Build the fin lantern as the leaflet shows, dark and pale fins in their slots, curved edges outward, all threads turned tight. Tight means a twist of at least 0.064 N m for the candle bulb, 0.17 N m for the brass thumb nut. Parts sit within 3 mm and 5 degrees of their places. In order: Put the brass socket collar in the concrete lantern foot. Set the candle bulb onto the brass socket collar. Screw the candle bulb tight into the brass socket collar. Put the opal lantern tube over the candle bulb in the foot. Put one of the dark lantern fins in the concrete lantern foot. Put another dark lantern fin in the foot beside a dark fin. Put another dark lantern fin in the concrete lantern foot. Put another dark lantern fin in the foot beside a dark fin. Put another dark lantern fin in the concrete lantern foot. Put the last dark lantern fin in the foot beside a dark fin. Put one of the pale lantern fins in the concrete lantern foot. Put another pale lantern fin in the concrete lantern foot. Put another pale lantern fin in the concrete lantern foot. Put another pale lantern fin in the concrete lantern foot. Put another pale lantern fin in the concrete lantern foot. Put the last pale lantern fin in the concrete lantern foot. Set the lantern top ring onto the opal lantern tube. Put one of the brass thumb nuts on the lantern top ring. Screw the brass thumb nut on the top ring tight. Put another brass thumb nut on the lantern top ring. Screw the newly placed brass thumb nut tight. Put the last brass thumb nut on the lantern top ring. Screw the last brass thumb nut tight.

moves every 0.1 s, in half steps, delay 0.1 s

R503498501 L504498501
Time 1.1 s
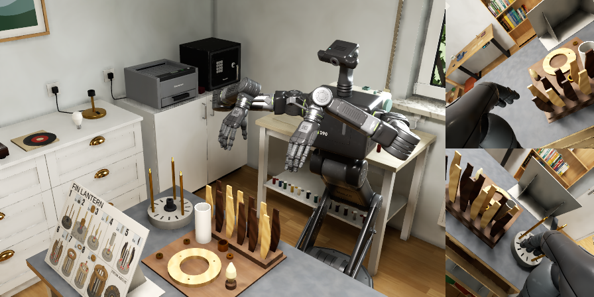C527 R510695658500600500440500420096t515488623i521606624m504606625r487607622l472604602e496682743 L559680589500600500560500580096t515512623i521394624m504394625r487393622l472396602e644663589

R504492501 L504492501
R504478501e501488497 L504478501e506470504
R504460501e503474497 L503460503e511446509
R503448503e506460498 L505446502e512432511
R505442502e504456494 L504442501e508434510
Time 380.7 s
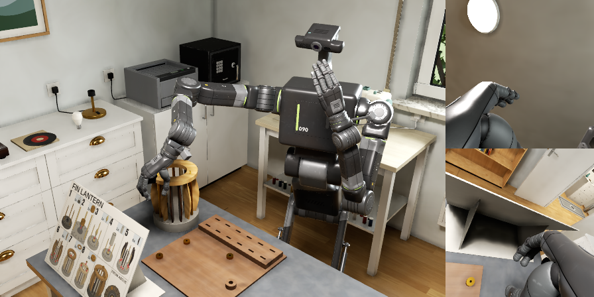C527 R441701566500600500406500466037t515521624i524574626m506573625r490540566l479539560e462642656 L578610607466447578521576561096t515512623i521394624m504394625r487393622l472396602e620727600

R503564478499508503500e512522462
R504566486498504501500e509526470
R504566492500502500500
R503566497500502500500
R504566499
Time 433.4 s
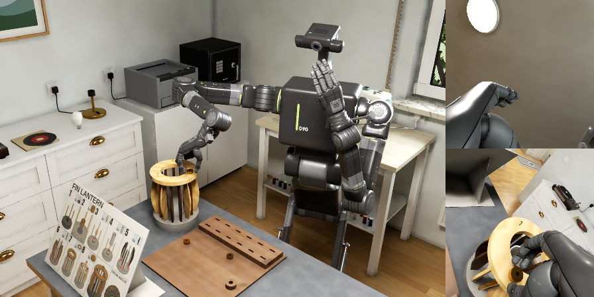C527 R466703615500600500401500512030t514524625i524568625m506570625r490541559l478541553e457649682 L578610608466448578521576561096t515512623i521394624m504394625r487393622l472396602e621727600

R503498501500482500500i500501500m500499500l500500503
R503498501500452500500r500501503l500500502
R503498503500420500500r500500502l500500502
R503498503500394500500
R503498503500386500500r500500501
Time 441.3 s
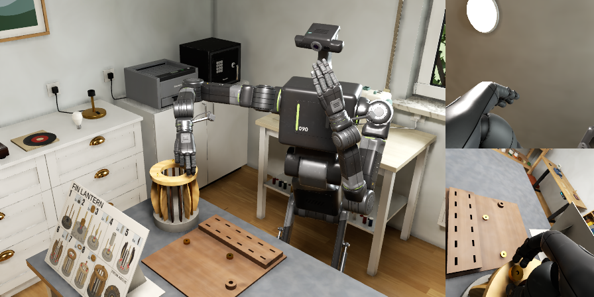C527 R466703616499600500526501404032t515523625i524570625m506570626r490540566l479539559e464660715 L578610608466448578521576561096t515512623i521394624m504394625r487393622l472396602e621727600

R501498497500394500500
R501498497500388500500e476468417
R502498499500380500500
R502498499500374500500e481456388
R504500499502374499500
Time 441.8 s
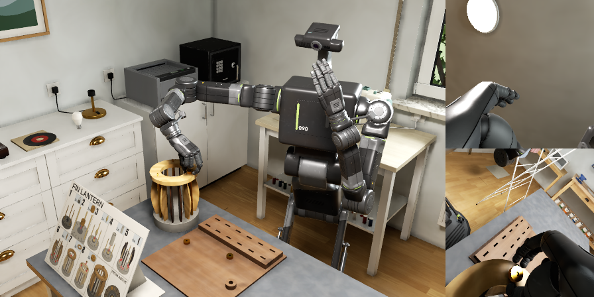C527 R466703616499600500592500460032t515523625i524570625m506570626r490540566l479539559e459654700 L578610608466448578521576561096t515512623i521394624m504394625r487393622l472396602e621727601

R501496497500386500500
R504498499502404499500
R503498501503438501500
R503498501501472502500
hold
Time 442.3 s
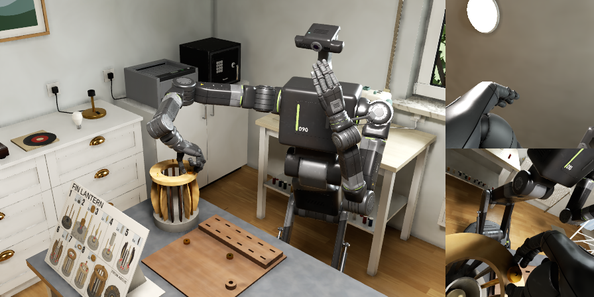C527 R466703615500600500593500538032t515523625i524570625m506570626r490540566l479539559e457648677 L578610607466447578521576561096t515512623i521394624m504394625r487393622l472396602e621727600

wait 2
R503498501
hold
R503498501
hold
R503498503
hold
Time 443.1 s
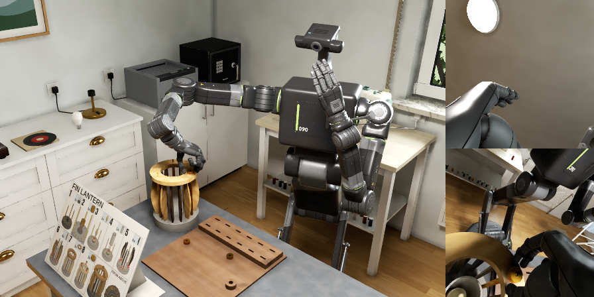C527 R466703616500600500592500538032t515523625i524570625m506570626r490540566l479539559e457648677 L578610608466448578521576561096t515512623i521394624m504394625r487393622l472396602e621727600

R503498501
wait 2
R504500499
Rt500505500i500496500m500495500
R504500499t500506500i500495500m500494500
Ri500495500m500494500
Rt500505500i499494500m500494500
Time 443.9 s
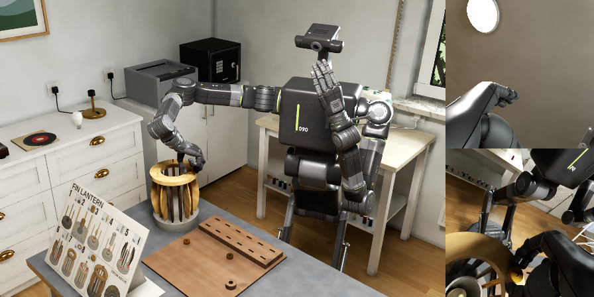C527 R466704616500600500592500538025t515527625i524567625m506567626r490540566l479539559e457648677 L578610608466448578521576561096t515512623i521394624m504394625r487393622l472396602e621727600

Rt499500500i500495500
Rt500507498i499498499m500497498
Rt501517494i499495497m499493496r500500498l500500498
Rt502525491i498492497m499490495r500500497
R503496501500506500500t503528489i498489496m499488494l501500497
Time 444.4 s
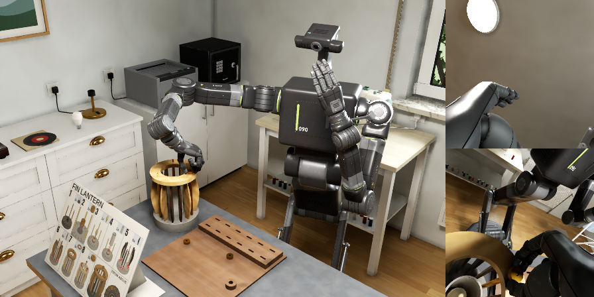C527 R466704616500600500592500538017t515530624i523561624m506562625r490540565l479540558e457648677 L578610608466448578521576561096t515512623i521394624m504394625r487393622l472396602e621727600

R504496501500530500500t503531487i498487495m500486493r500500497
R504496501500558500500r500500497l501501498
R505496502500582500500t503531487i498486495m500485493l500500498e500510568
R505496502500594500500r500500497l500500498
R504496501498602501500l500500498
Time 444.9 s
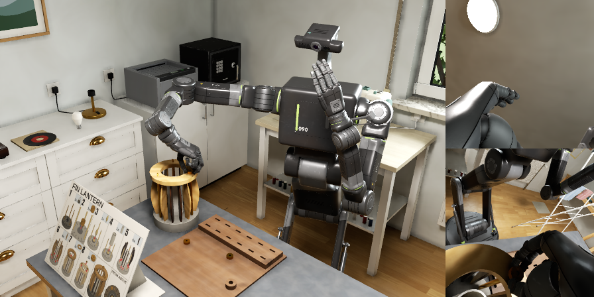C527 R466704616500600500599500487015t515531624i523560624m507562625r490540560l479540555e457651689 L578610608466448578521576561096t515512623i521394624m504394625r487393622l472396602e621727600

R504496501498602501500
R503496501498602501500t504529488i498489496m499486494r500501498l500501498
R503496501500602500500
R503496501500604500500t505527489i498490496m499486494l500501498
R503496501498598501500t506526490i498490497m499486494r499501499
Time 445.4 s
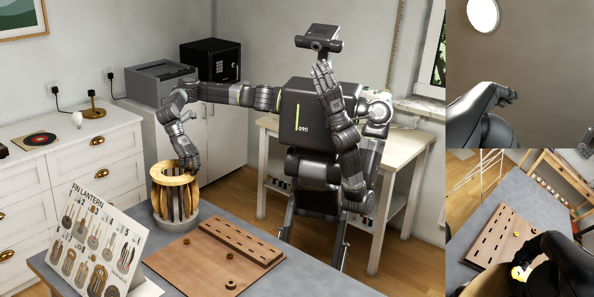C527 R466704616500600501559501419015t513531624i524560624m507562625r490541558l479541552e460657707 L578610608466448578521576561096t515512623i521394624m504394625r487393622l472396602e621727600

R502496499498586501500t507525491l500501499
R502496499498570501500m499486494
R502496499498552501500t508523492i498491497r500501499
R502496499498538501500t509522492m499487494
R502496499501538502500t509521493i498492497r500501499e503508503
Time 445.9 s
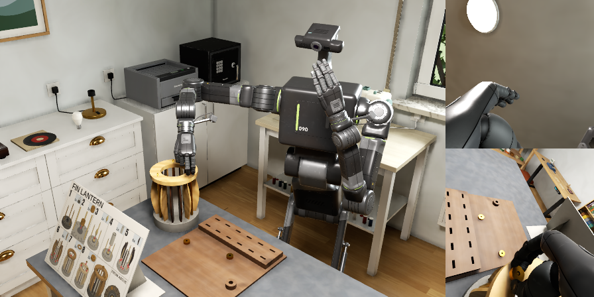C527 R466704616500600499500499400015t511532624i524560625m506563625r490542557l478542551e465661717 L578610608466448578521576561096t515512623i521394624m504394625r487393622l472396602e621727600

R502496499501542502500t510520493m500488495r500501499
R500496500500546500500
R500496500500546500500
R500498500500546500500t511520493m499487494
R500498500500546500500
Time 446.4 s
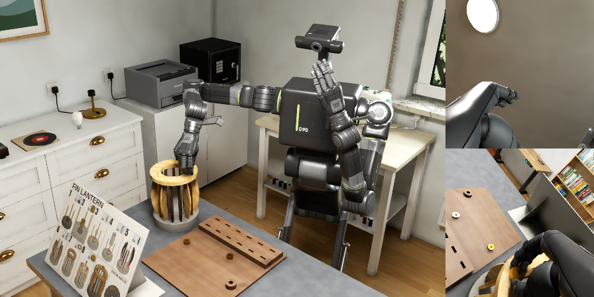C527 R466704616500600499461499408015t511532623i524560625m507563626r490543556l478542551e464661716 L578610608466448578521576561096t515512623i521394624m504394625r487393622l472396602e621727599

R500498500502546499500
R500498500502546499500t512522492i497490496
R502498499500546500500t512523492i497488496m500487494
R506496498500546500500t513524491i497487495m500487494
R508496497502546499500i497486495
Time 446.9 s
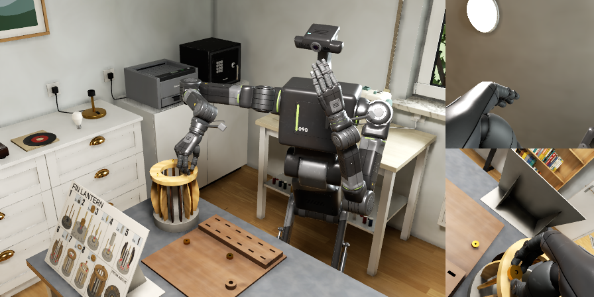C527 R465704616500600499431499427014t511532623i524563625m506560624r490543556l478542551e462659712 L578610608466448578521576561096t515512623i521394624m504394625r487393622l472396602e621728599

R508498497502546499500m499491496e486478454
R506498498500546500500t514524491e488476451
R504498499501546502500 Le498498505
R503498501502540499500t508523491m500488495e492482458
R501498502502530499500
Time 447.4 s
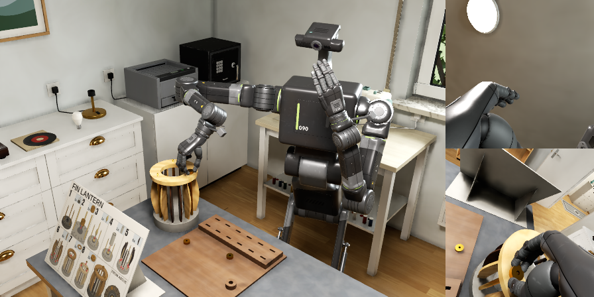C527 R466704615500600499408499461015t515532624i524562625m505563625r490543556l478542551e458654698 L578610608466447578521576561096t515512623i521394624m504394625r487393622l472396602e621727601

hold
R501498502500508500500
R501498504500504500500
Rt500520492m500486494
Rt498520493i498489496
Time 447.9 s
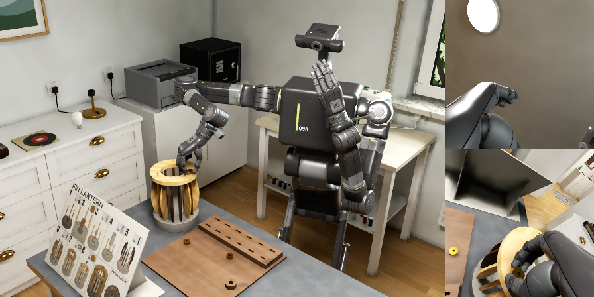C527 R466704615499600499405499468011t523534623i523560624m505562625r490543556l478542551e458652696 L578610607466447578521576561096t515512623i521394624m504394625r487393622l472396602e621727600

Rt497519493
hold
Rt496519493i499491496m501487494
R501498504502508499500
R501498504502518499500t495518494i499492497
R503498503500528500500
R503498503500534500500t495518493i498493497m499488494
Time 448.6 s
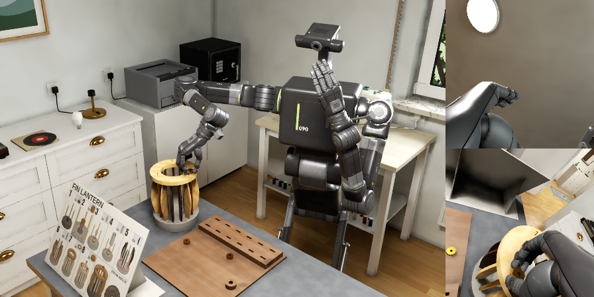C527 R466704615500600500404500474012t521533624i524559624m506562625r490543556l478542551e458652694 L578610608466448578521576561096t515512623i521394624m504394625r487393622l472396602e621727600

R503498503500538500500i498494498m499488495
R503498503502538499500t497518493
R502498506502534499500t499521492i499494498m500486494e500484468
R502498506502528499500t500522492i499493498m500484493
R504498505500516500500
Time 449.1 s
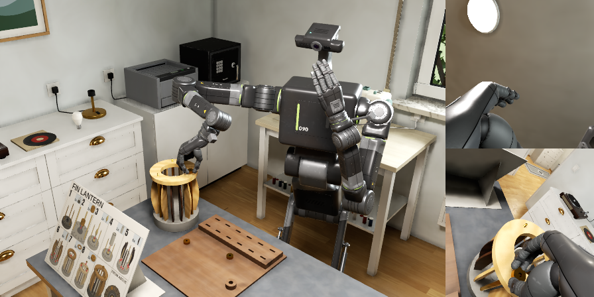C527 R466704615500600499400500506014t515532624i523557624m506564626r490543556l478542551e457648684 L578610607466447578521576561096t515512623i521394624m504394625r487393622l472396602e621727600

R504500505i499495498
hold
R504500505502500499500t502520492i499497498m498485493
hold
hold
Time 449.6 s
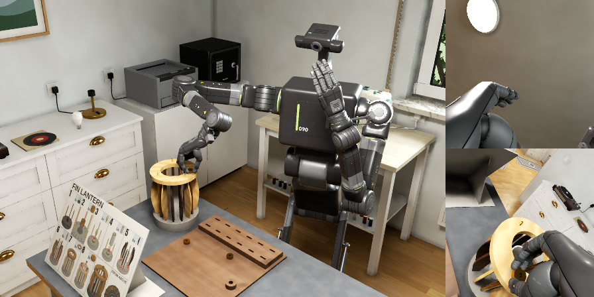C527 R466704615499600499401499511013t515532624i523557624m507564626r490543556l478542551e457648683 L578610608466448578521576561096t515512623i521394624m504394625r487393622l472396602e621727600

Rt502522492i500496499m499484493
R503498503t502525491i499494498m499483492
Rt501512496i500497499m500491496
Rt500499500i500501500m499500500
Rt498497500i500502500m500501500
Rt498497500i500503500m500502500
Rt498497500i500503500m500502500
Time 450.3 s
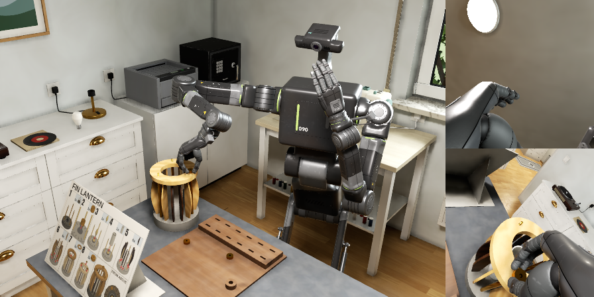C527 R466704615499600500401499511014t517532623i523557623m506565626r490543556l478542551e457648683 L578610608466448578521576561096t515512623i521394624m504394625r487393622l472396602e621727600

Rt498496500i500504500m500503500
Rt499493500i500508501m500505500r500498503l500499501
Rt500494501i501508502m500504500r500498506l501498505
Ri501507502m500502500r500499505l500498504
Ri501504501r500499503l501498504
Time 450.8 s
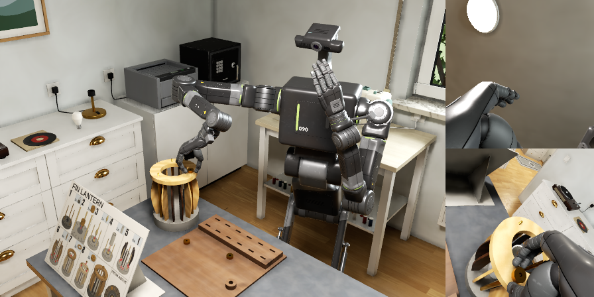C527 R466704616500600500401500511028t515525624i523566624m506570626r490541558l478541552e457648683 L578610608466448578521576561096t515512623i521394624m504394625r487393622l472396602e621727600

R503498503500482500500r500500502l500499504
R503498509500454500500r500500502
R504498511500422500500i500501500r500500502
R503498508500400500500r500500502l501500502
R501496504500390500500r500500502
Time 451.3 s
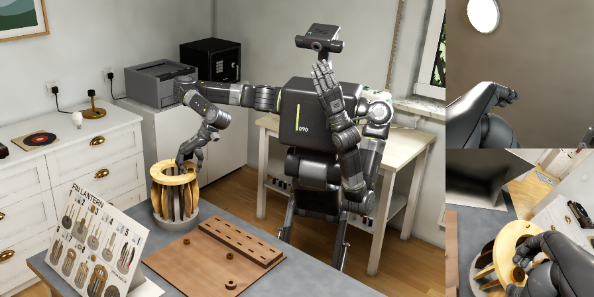C527 R466704617500600500402500482032t515523624i524570625m506571626r490541563l478539558e458651693 L578610608466447578521576561096t515512623i521394624m504394625r487393622l472396602e621727600

R502496499498390501500r500500502
R502498499498398501500
R501498497498410501500
R501496496498432501500r500500501
R501496496497464499500
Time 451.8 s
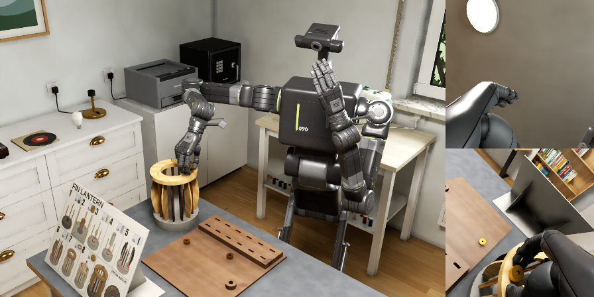C527 R466704618499600501453500412032t515523624i524570625m506570625r490540565l479539560e464661716 L578610608466448578521576561096t515512623i521394624m504394625r487393622l472396602e621727600

hold
hold
hold
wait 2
R501500497
hold
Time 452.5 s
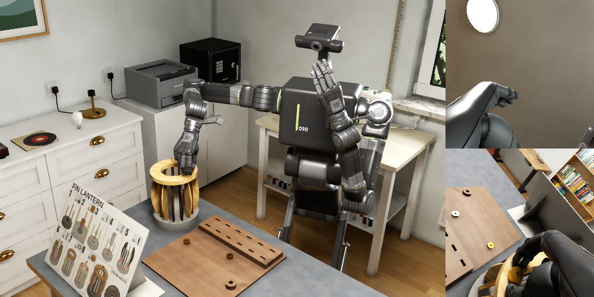C527 R466704617500600500467500406032t515523624i524570625m506570625r490540566l479539560e465661718 L578610608466448578521576561096t515512623i521394624m504394625r487393622l472396602e621727600

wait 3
Rt500503500i500497500m500497500
R502496499t500509500i500492500m500495500
Rt500505500i500495500m500495500
Rt500505500i500495500m500494500
Rt500499500i500496500m500494500
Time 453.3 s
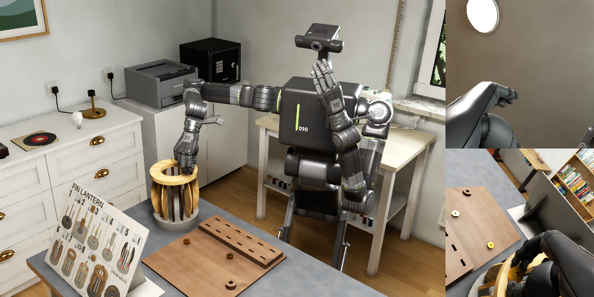C527 R466704617500600500467500406022t515527625i524564625m506566626r490540566l479539560e465661718 L578610608466448578521576561096t515512623i521394624m504394625r487393622l472396602e621727600

Rt500505499i500498500m500499499
Rt501515496i499495498m500496497r500500498l500501498
Rt502521493i498493497m500494496r500500497l500500497
R504498499500502500500t502521493i498492497m500493497l501500497
R503498497500510500500t503523492i498490497m499492497r500500497l501500497
R501498497500522500500t503525491i498488496m499490496r500500497
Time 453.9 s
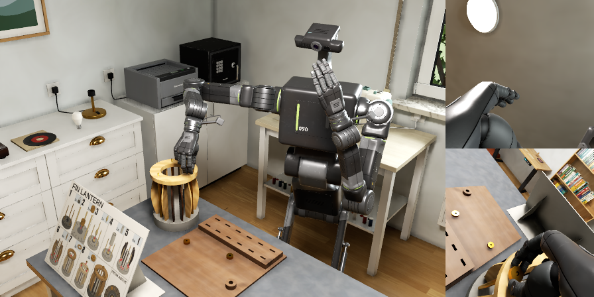C527 R466704618500600500467500406017t514530624i523562625m506562624r490540564l479539557e465661718 L578610608466448578521576561096t515512623i521394624m504394625r487393622l472396602e621727600

R501498497501534502500t504527489i498487495m499489495l500500498
R501498497501540502500t506530488i498486495m500488495r500500497l500500498
R501498497500542500500t508531487m500487494l500500498
R499498498500544500500r500501497l500501498
R499498498500544500500t509530487l500501498
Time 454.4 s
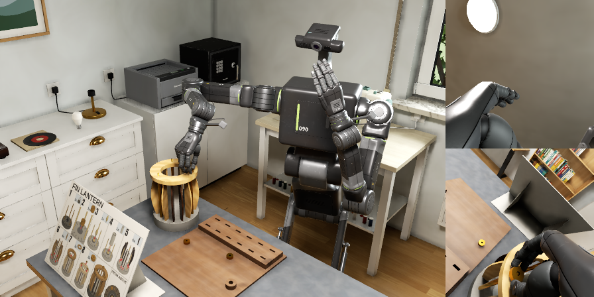C527 R467704617500600500442500418015t511531624i523560625m506563624r490540560l479539554e463660715 L578610608466448578521576561096t515512623i521394624m504394625r487393622l472396602e621727600

R499498498500544500500t507528488i498489496r500501498
R498498501500544500500
R498498501503546501500t507526489i498492496r499501499l500501499
R498498501503546501500e488478451
R497498503502546499500t510525490i499493497m498484493r499501499
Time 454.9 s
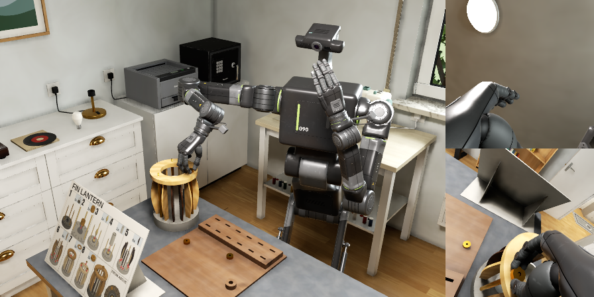C527 R467704617500600499416499445014t511532623i523558624m507565625r490541557l479541552e460657705 L578610608466448578521576561096t515512623i521394624m504394625r487393622l472396602e621727600

R498496505500540500500t512526490i499494498m498483493r500501499l500501499
R498498505502532499500t513528489m498482492
R499498503503520501500i498493497m499483492
Rt514527489
Rt515526490m500485493
